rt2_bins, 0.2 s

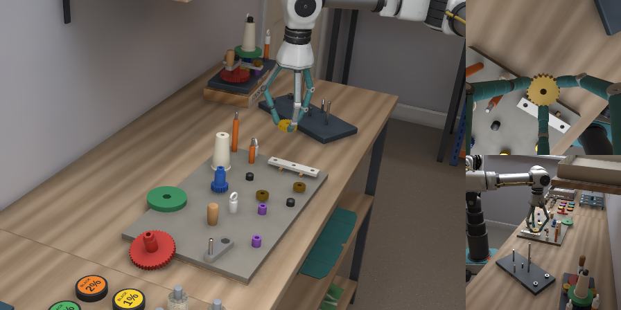R 454 -459 100, 0 0 -100, -97 26 0, 37, tips 0 -25 198, 21 12 199, -22 13 199. Base. Camera 449 929 746, 8 -88 -47, -99 -12 6

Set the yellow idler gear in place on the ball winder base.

0 119 89 128 128 128 140 222 128 128 128 128 128 128 128 128 128 128 128 128
